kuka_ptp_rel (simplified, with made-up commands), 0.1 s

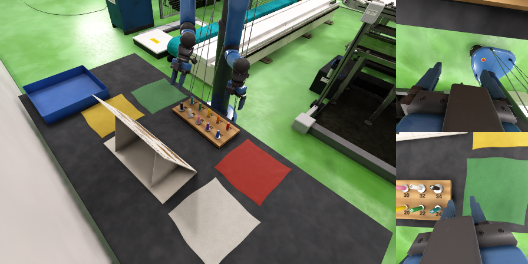R joints -54 27 86 -16 -90 35, 475 217 118, 44 12 -89, 27 -96 0, 38. L joints 53 -10 122 1 -111 -52, 254 439 35, 1 0 -100, 1 -100 0, 94. Torso joints 725. Base. Camera 977 997 786, -43 -50 -75, -78 62 3

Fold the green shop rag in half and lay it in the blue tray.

R: PTP_REL {A1 1.55, A2 -1.06, A3 1.62, A4 1.55, A5 -0.64, A6 -3.84}
R: GRIP(41.1)
L: PTP_REL {A1 -0.52, A2 0.39, A3 1.00, A4 1.67, A5 -0.19, A6 3.06}
L: GRIP(90.0)
